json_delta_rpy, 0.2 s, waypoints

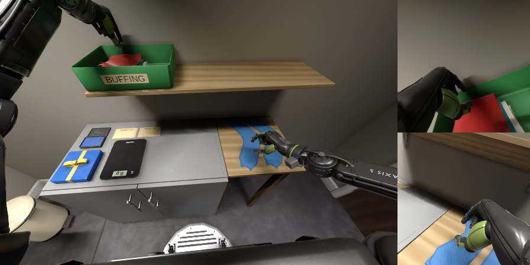R 426 -281 910, 35 43 -83, 90 10 43, 17, tips 15 25 124, 15 69 125, 6 43 74, -10 40 66, -21 39 60. L 696 237 1240, 36 -11 -93, -93 -16 -34, 14, tips 15 -27 124, 15 -67 125, 6 -44 74, -10 -40 66, -22 -39 59. Base. Camera 101 -7 1381, 66 -5 -74, -8 -100 0

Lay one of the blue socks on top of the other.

{"right": {"position": {"x": 0.0, "y": -0.2, "z": 0.0}, "grip": 0.18, "thumb": {"thumb_x": -0.2, "thumb_y": -0.3, "thumb_z": 0.0}, "index": {"index_x": -0.1, "index_y": -0.4, "index_z": 0.0}, "middle": {"middle_x": -0.1, "middle_y": 0.0, "middle_z": 0.1}, "ring": {"ring_x": 0.0, "ring_y": -0.1, "ring_z": -0.6}, "little": {"little_x": 0.6, "little_y": 0.2, "little_z": -0.3}}, "left": {"position": {"x": -4.1, "y": 0.1, "z": 14.2}, "rotation": {"roll": 0.6, "pitch": 0.6, "yaw": -0.6}, "grip": 0.15, "thumb": {"thumb_x": 0.1, "thumb_y": 0.2, "thumb_z": 0.0}, "index": {"index_x": -1.0, "index_y": 0.3, "index_z": 0.0}, "middle": {"middle_x": -0.1, "middle_y": 0.1, "middle_z": 0.0}, "ring": {"ring_x": 0.0, "ring_y": 0.0, "ring_z": 0.1}, "little": {"little_x": 0.5, "little_y": -0.2, "little_z": -0.8}}, "base": {"forward": 0.0, "left": 0.1, "turn_left": 0.0}}
